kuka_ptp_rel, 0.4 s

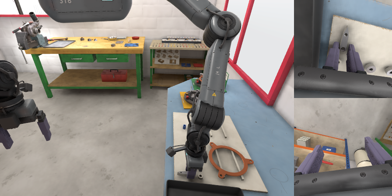R joints 65 56 -95 125 -76 -26 157, 307 -243 259, 0 0 -100, 0 100 0, 94. L joints 55 32 -110 65 -43 -12 -168, 428 272 30, 0 0 -100, -93 37 0, 21. Torso joints 618. Base. Camera 753 -5 613, -82 25 -52, 30 95 -1

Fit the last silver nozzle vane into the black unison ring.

L: PTP_REL {A1 0.44, A2 0.50, A3 0.05, A4 0.99, A5 -0.40, A6 -0.26, A7 0.31}
L: GRIP(0.3)
